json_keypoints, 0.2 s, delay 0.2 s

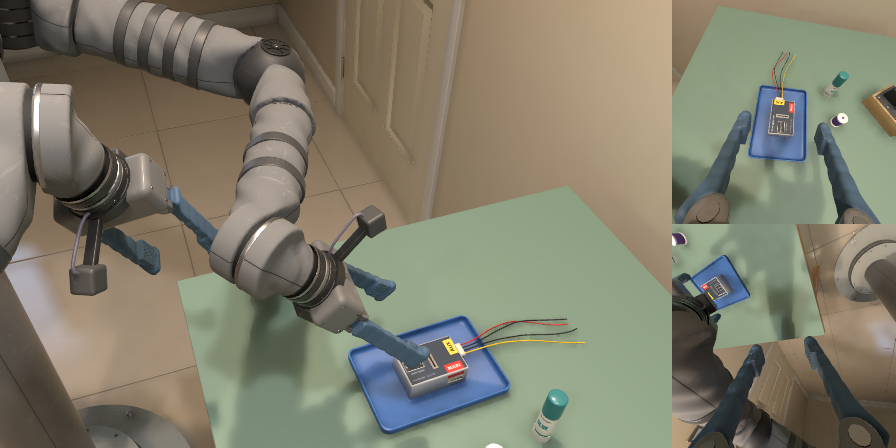R 421 54 273, 9 43 -90, -82 -48 -32, 61. L 660 157 151, 49 46 -74, 68 -73 0, 95. Camera 793 -335 807, -30 66 -69, 91 42 1
{"right": {"points": [410.2, 2.2, 380.1, 454.4, 73.6, 285.4, 388.3, 35.1, 259.8]}, "left": {"points": [600.4, 101.6, 239.0, 699.0, 115.0, 150.5, 620.3, 199.4, 150.9]}}

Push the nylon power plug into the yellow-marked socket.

{"done": true}
